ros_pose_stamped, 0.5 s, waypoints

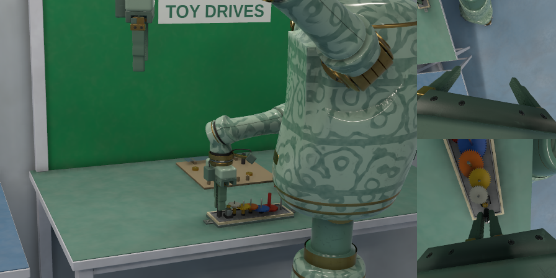R 254 -272 850, -1 0 -100, -35 94 0, 13. L 443 241 1336, 0 0 -100, 0 100 0, 110. Base. Camera 367 1529 1550, -4 -96 -27, -100 3 3
right_pose: {position: {x: 0.2539, y: -0.2716, z: 0.8499}, orientation: {x: 0.177, y: -0.984, z: -0.001, w: 0.005}}
right_gripper: {position: 0.0127}
left_pose: {position: {x: 0.4433, y: 0.2414, z: 1.3360}, orientation: {x: 0.001, y: -1.000, z: 0.000, w: 0.002}}
left_gripper: {position: 0.1100}
base: {forward: 0.0000, left: 0.0000, turn_left: 0.000}

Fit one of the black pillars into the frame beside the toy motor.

right_pose: {position: {x: 0.2544, y: -0.2716, z: 0.8450}, orientation: {x: 0.176, y: -0.984, z: -0.001, w: 0.004}}
right_gripper: {position: 0.0277}
left_pose: {position: {x: 0.4433, y: 0.2412, z: 1.3360}, orientation: {x: 0.001, y: -1.000, z: 0.000, w: 0.002}}
base: {forward: 0.0000, left: 0.0001, turn_left: 0.000}
